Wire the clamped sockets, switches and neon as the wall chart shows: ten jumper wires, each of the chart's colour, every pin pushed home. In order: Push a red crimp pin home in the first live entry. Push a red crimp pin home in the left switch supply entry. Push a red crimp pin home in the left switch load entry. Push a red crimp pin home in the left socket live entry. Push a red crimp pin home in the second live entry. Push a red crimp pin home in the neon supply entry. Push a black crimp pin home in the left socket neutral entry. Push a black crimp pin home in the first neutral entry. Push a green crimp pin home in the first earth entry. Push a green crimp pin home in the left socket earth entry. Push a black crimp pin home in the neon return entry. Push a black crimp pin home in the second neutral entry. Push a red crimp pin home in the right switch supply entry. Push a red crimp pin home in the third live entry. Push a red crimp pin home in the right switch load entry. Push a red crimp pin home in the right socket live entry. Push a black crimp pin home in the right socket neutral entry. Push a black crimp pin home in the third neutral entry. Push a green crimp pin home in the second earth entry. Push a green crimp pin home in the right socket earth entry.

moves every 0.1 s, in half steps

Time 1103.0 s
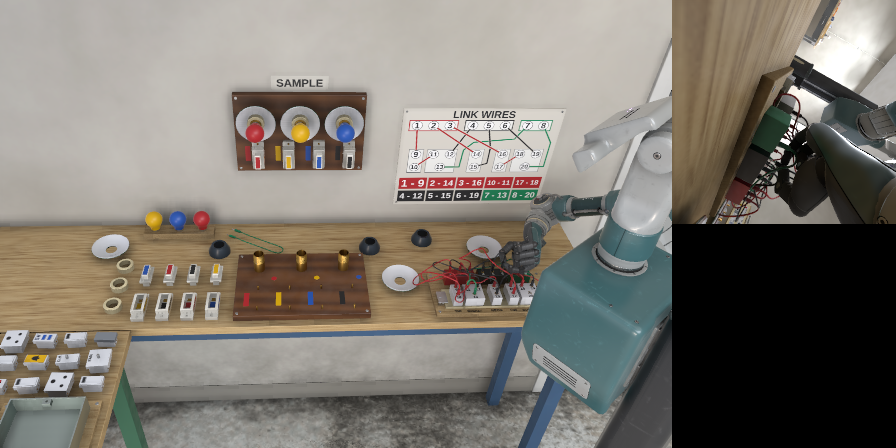C538 R616745524407522471530499405000t517538607i519554609m506545562r490543556l478541551e694685510

R491474494512500465500
R490480496512500462500
R491486497512500465500
R494490497510500473500
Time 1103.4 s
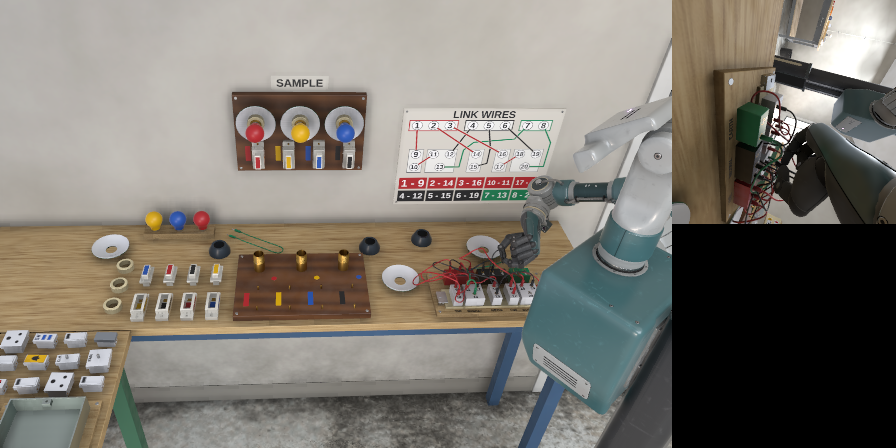C538 R614742523416548473530500405000t517538607i519554609m506545562r490543556l478541551e697678510

R496494499507500482500
R497498497504500490500
R499498496
hold
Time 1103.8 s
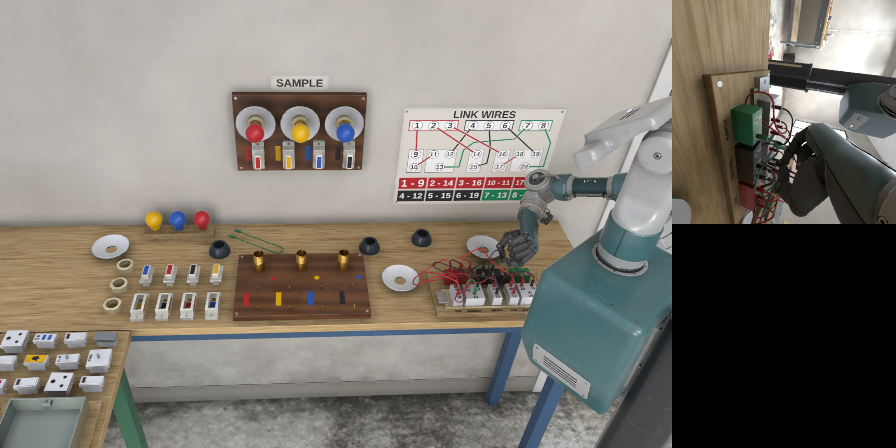C538 R614742524421556475530500405000t517538607i519554609m506545562r490543556l478541551e697677510

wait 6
R499500496
hold
hold
hold
R500504497
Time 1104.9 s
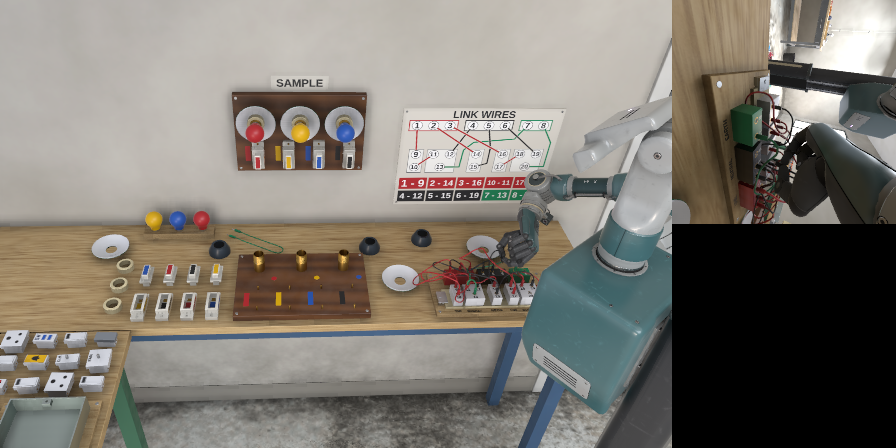C538 R614742523421556475530500405000t517538607i519554609m506545562r490543556l478541551e697677510

R500510497499500499500
R501514496
R501516496499500499500
R500514497
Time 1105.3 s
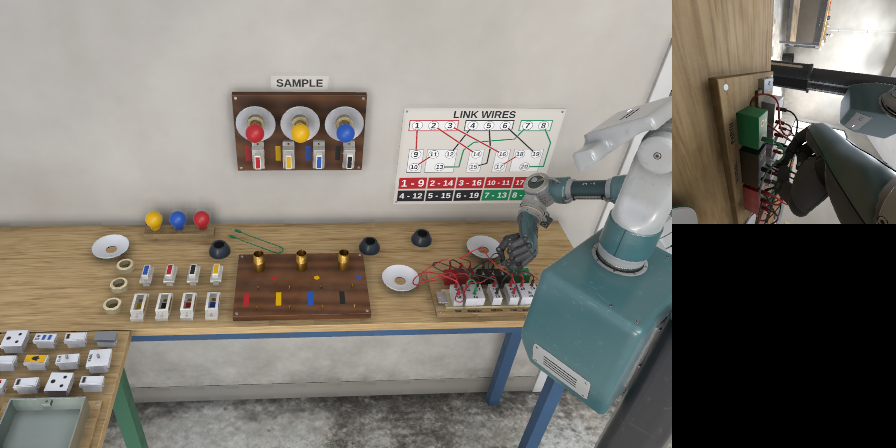C538 R614745523421556474530499405000t517538607i519554609m506545562r490543556l478541551e696678511

R500508497
R500504497e496498504
Re496498504
hold
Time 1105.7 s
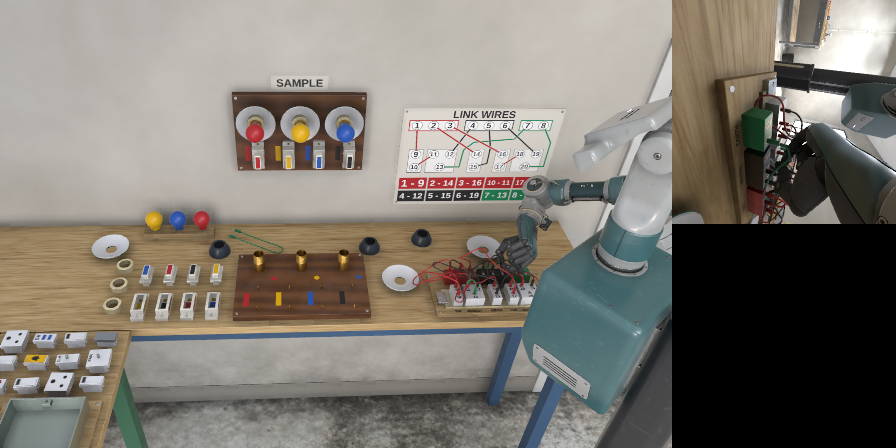C538 R614746523421556474530499405000t517538607i519554609m506545562r490543556l478541551e695678511

hold
hold
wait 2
R500498497497500509500
R501498499494500517500
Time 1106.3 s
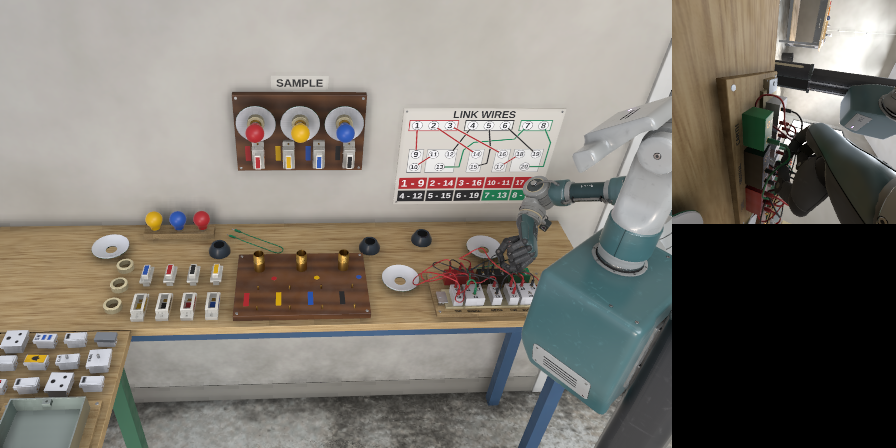C538 R614746523420554474530499405000t517538607i519554609m506545562r490543556l478541551e695679511

R506498500493500524500
R507500501492500528500
R506500500490500533500
R506502500490500533500
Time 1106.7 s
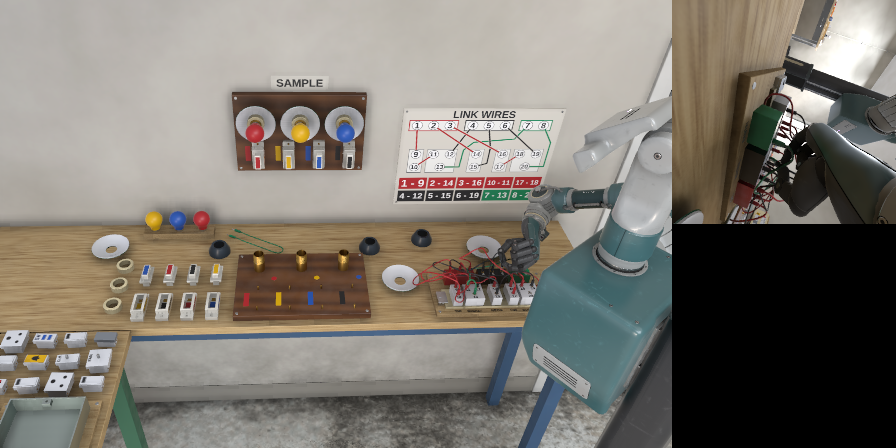C538 R615746524410532471530499405000t517538607i519554609m506545562r490543556l478541551e695682511

R504502499492500526500
R504502499494500520500
R503502497496500513500
R501500496497500509500
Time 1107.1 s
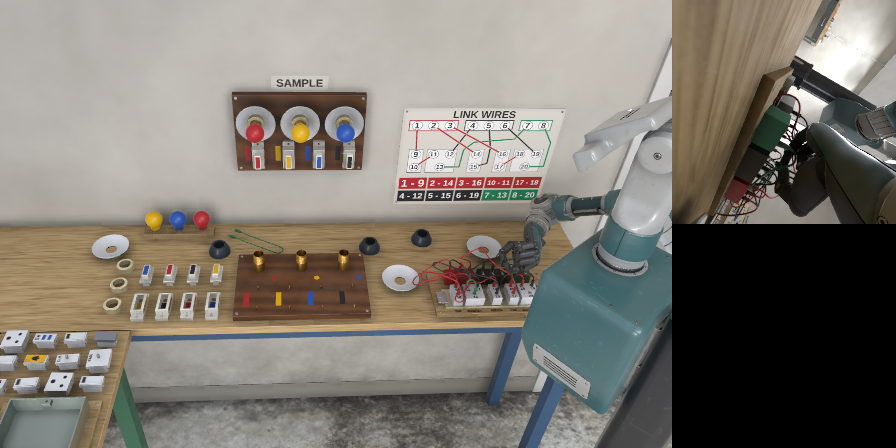C538 R616746524407519470530498405000t517538607i519554609m506545562r490543556l478541551e693686511

hold
hold
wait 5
R500504497
R500508497
